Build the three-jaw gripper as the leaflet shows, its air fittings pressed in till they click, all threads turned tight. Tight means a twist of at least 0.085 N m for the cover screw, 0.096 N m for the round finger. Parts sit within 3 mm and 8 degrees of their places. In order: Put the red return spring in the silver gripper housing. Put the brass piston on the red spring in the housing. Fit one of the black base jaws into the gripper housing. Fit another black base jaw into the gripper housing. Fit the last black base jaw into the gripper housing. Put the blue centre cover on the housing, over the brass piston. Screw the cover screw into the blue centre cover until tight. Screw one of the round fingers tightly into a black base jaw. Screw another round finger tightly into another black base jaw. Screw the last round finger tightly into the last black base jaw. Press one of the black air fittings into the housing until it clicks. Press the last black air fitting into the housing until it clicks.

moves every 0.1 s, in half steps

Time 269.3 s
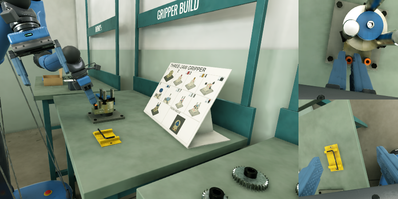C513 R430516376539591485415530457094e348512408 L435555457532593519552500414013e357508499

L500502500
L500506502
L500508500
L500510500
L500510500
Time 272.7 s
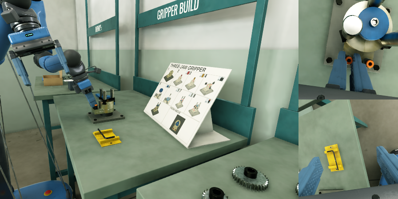C513 R430516376539591485415529457094e348512408 L436558458532593519552500414013e357509500

L500498500500500500500
L500502500500500500511
L500504500
hold
hold
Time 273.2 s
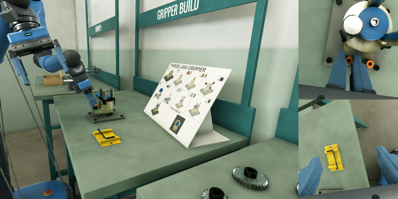C513 R430516377539591485415530456094e348512408 L436558458532593519552500414014e357508499

hold
hold
L498496502
L498472502
L497444505498500500500
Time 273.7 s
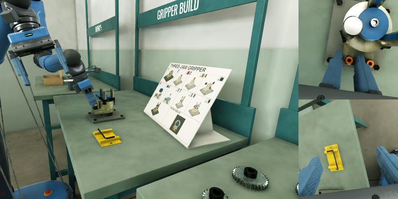C513 R430516376539591485415530457094e348512408 L435556458532593519552500414024e357508499

L495424515495496497500
L490418529489492496526
L484428548483488493500
L479444563477484491500
L472466576471480490500
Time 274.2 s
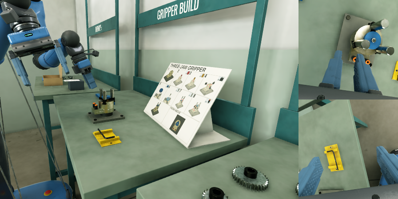C513 R430516376539591485415530457094e348512408 L432537467536593510558486420024e351511507

L471482584469478490500
L470488586467476489500
L471488582467478489500
L476490569473482492500
L482492549480488496500
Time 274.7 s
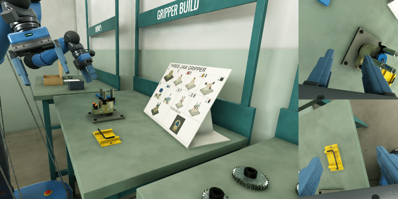C513 R430516377539591485415530456094e348512408 L424533489544589490570459441050e329511519

L491496525490494498500
hold
L502500500
hold
hold
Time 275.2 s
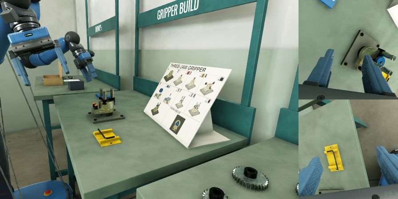C513 R430516376539591485415530457094e348512408 L423532493545588487571456445050e325511519

hold
hold
hold
hold
hold
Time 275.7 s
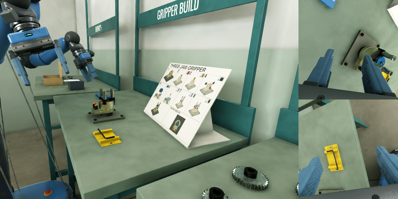C513 R430516376539591485415530457094e348512408 L423532493545588487571456445050e325511519

hold
hold
hold
hold
hold
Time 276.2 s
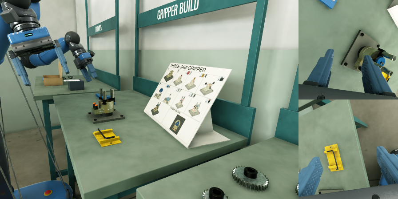C513 R430516377539591485415530457094e348512408 L423532493545588487571456445050e325511519

done
